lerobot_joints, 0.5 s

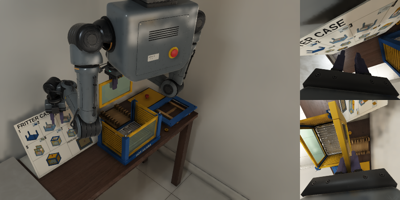R joints -3 -5 -25 109 -19 -108 119, 363 -40 324, 1 0 -100, 97 24 1, 12. L joints -17 8 -5 112 52 -97 115, 310 310 249, 0 0 -100, -34 -94 0, 32. Torso joints 775. Base. Camera -856 624 1195, 65 -50 -57, -57 -82 7
{"right_j1.pos": -2.7, "right_j2.pos": -4.9, "right_j3.pos": -25.3, "right_j4.pos": 108.5, "right_j5.pos": -18.6, "right_j6.pos": -108.3, "right_j7.pos": 119.0, "right_grip.pos": 13, "left_j1.pos": -16.8, "left_j2.pos": 7.6, "left_j3.pos": -4.8, "left_j4.pos": 112.0, "left_j5.pos": 51.7, "left_j6.pos": -97.4, "left_j7.pos": 115.4, "left_grip.pos": 34, "t1.pos": 774.6, "forward.pos": 0.0, "left.pos": 0.0, "turn_left.pos": 0.0}

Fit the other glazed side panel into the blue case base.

{"right_j1.pos": -8.3, "right_j2.pos": -1.3, "right_j3.pos": -33.2, "right_j4.pos": 114.7, "right_j5.pos": -17.7, "right_j6.pos": -109.4, "right_j7.pos": 125.1, "right_grip.pos": 8, "left_j1.pos": -16.8, "left_j2.pos": 7.6, "left_j3.pos": -4.8, "left_j4.pos": 112.0, "left_j5.pos": 51.7, "left_j6.pos": -97.3, "left_j7.pos": 115.4, "left_grip.pos": 34, "t1.pos": 774.7, "forward.pos": 0.0, "left.pos": 0.0, "turn_left.pos": 0.0}
